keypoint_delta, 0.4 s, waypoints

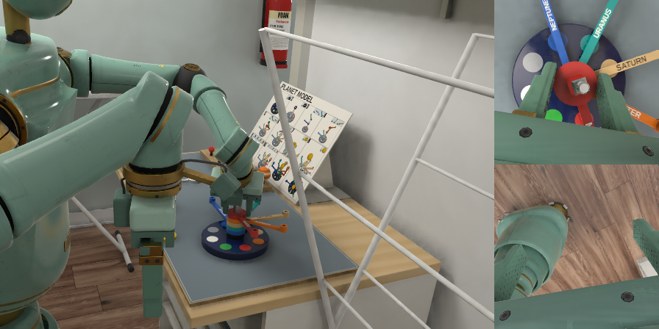R -91 356 516, 0 100 0, 15 0 -99, 110. L 12 504 1011, 5 87 49, 99 0 -10, 42. Base. Camera 601, 2 36 93, 100 -7 0

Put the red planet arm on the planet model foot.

R500500500 L500500500509501499489501501 B500500500
